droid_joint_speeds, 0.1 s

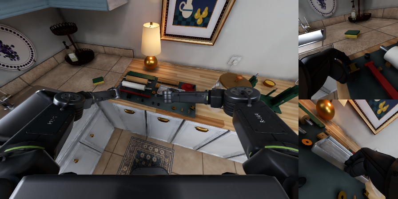R joints 74 28 -108 87 24 -75 109, 606 -157 88, 19 -12 -98, 88 -42 22, 0, tips 12 35 103, 20 43 106, 6 45 105, -8 34 48, -18 34 44. L joints 69 23 -115 49 37 -50 151, 686 288 24, 48 -14 -87, -29 -96 0, 36, tips 13 -15 104, 20 -63 105, 5 -64 105, -8 -34 56, -18 -33 50. Torso joints 911. Base. Head 0 52. Camera 131 0 664, 61 0 -79, 0 -100 0

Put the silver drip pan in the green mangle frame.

[0.31, -0.10, -0.01, 0.15, 0.28, -0.11, -0.08, 1.00, 0.000, 0.000, 0.000, 0.000, 0.000, 0.000, 0.000, 0.000, 0.000, 0.000, 0.000, 0.000, 0.000, 0.000, 0.000, -0.01, -0.01, 0.00, -0.01, 0.00, 0.01, 0.00, 0.64, 0.001, -0.013, 0.000, 0.000, 0.012, 0.000, 0.000, 0.017, 0.000, 0.000, 0.000, 0.000, 0.000, 0.000, 0.000, 0.002, 0.000, 0.000, 0.00, 0.00, 0.00]
